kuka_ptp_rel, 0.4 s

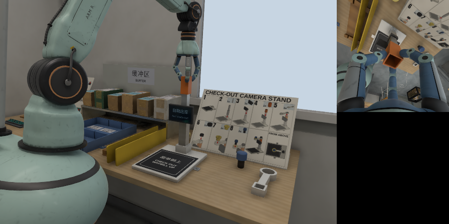R joints 16 14 91 3 67 73, 465 -130 334, 1 0 -100, 1 -100 0, 34, tips 0 -24 145, 23 12 146, -22 12 146. Torso joints 266. Base. Camera -420 -565 420, 84 49 -23, 51 -86 3

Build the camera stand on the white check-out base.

PTP_REL {A1 -0.14, A2 1.39, A3 2.68, A4 0.06, A5 -4.07, A6 -0.05}
GRIP(19.2)
